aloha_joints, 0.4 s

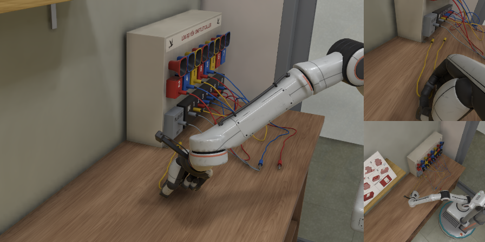R joints -45 45 78 -73 82 135, 676 355 6, 47 8 -88, 17 -98 0, 0, tips 25 57 155, 26 74 157, 9 62 95, -14 59 85, -31 58 77. Torso joints 425. Base. Camera 166 1379 684, 39 -84 -37, -90 -43 4
[-0.794, 0.791, 1.353, -1.274, 1.437, 2.359, 0.00, 0.025, 0.057, 0.155, 0.026, 0.074, 0.157, 0.009, 0.062, 0.095, -0.014, 0.059, 0.085, -0.031, 0.058, 0.077, 0.425, 0.000, 0.000, 0.000]

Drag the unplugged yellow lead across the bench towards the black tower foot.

[-0.906, 0.690, 1.517, -1.265, 1.380, 2.412, 0.00, 0.025, 0.061, 0.153, 0.027, 0.069, 0.154, 0.009, 0.063, 0.092, -0.014, 0.060, 0.082, -0.030, 0.058, 0.075, 0.425, 0.000, 0.000, 0.000]
